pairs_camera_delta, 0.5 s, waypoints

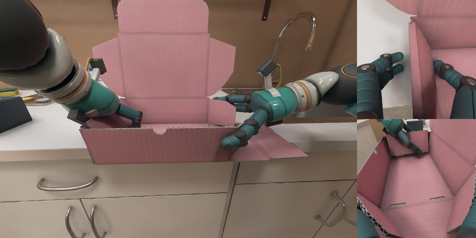R 74 1 284, -94 26 21, 9 -39 92, 126, tips 0 -96 131, 12 91 135, -12 95 133. L -141 11 323, 7 38 92, 100 2 -8, 51, tips 0 38 145, 12 -30 147, -12 -30 146. Base. Head -3 24. Camera 1073, 0 -92 -40

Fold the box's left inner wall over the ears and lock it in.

R: position x=-9 y=+1 z=+1 rotation rx=-0.2 ry=-0.4 rz=-0.4 thumb thumb_x=+0 thumb_y=+1 thumb_z=+1 index index_x=+0 index_y=-8 index_z=+5 middle middle_x=+0 middle_y=+1 middle_z=-1 | L: position x=+0 y=+9 z=+4 rotation rx=+0.8 ry=-0.3 rz=+0.0 grip=-1 thumb thumb_x=+0 thumb_y=+0 thumb_z=+0 index index_x=+0 index_y=-1 index_z=+0 middle middle_x=+0 middle_y=+1 middle_z=+0 | base forward=+0 left=+0 turn_left=+0.0
